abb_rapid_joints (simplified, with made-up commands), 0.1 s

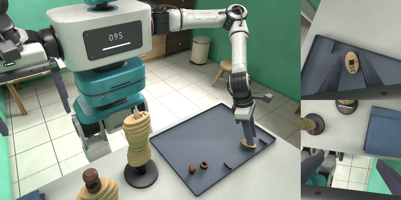R joints -9 120 37 126 -51 92 -131, 300 -290 356, 0 0 -100, 0 -100 0, 128. L joints 96 62 -125 106 -123 55 84, 503 383 51, 36 17 -92, 43 -90 0, 42. Torso joints 368. Base. Camera 750 -251 672, -68 42 -60, 54 84 -2
T_ROB_R: MoveAbsJ [-8.7,119.6,36.9,125.9,-51.1,91.8,-131.3], v10, fine, tool0;
T_ROB_R: g_MoveTo 128.0;
T_ROB_L: MoveAbsJ [95.5,62.3,-124.7,105.9,-123.2,55.0,84.4], v10, fine, tool0;
T_ROB_L: g_MoveTo 41.7;
Set_torso [368.4];
Set_base [0.0,0.0,0.0];

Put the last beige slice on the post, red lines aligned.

T_ROB_R: MoveAbsJ [-8.6,119.6,37.0,125.8,-51.0,91.9,-131.3], v10, fine, tool0;
T_ROB_L: MoveAbsJ [94.6,61.8,-124.7,105.3,-124.2,54.6,85.2], v60, fine, tool0;
Set_base [-0.1,0.0,0.0];
